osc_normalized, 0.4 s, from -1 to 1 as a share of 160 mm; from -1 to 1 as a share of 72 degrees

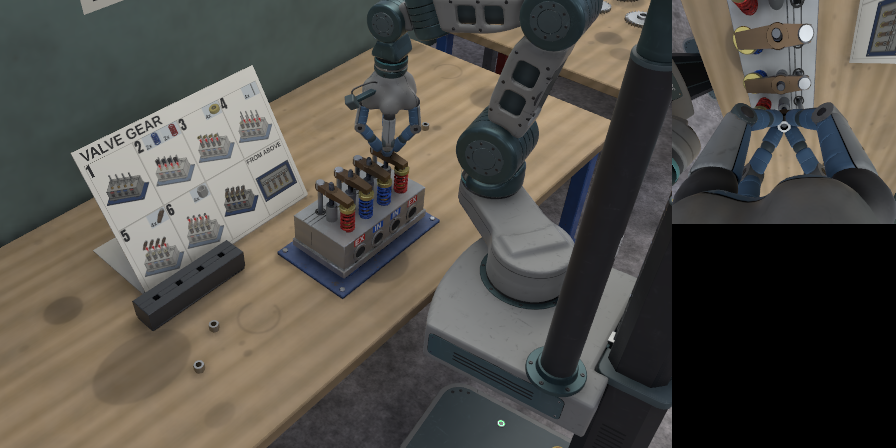R 406 -97 193, 0 0 -100, 54 -84 0, 12, tips 0 -16 157, 17 0 157, 0 16 157, -16 0 157. Base. Camera -172 883 996, 43 -61 -67, -82 -58 -1

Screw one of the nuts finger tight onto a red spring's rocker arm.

[-0.003, 0.000, -0.003, 0.002, 0.002, -0.691, 1.00, 0.000, 0.000, 0.000, 0.000, 0.000, 0.000, 0.000, 0.000, 0.000, 0.000, 0.000, 0.000, 0.000, 0.000, 0.000]
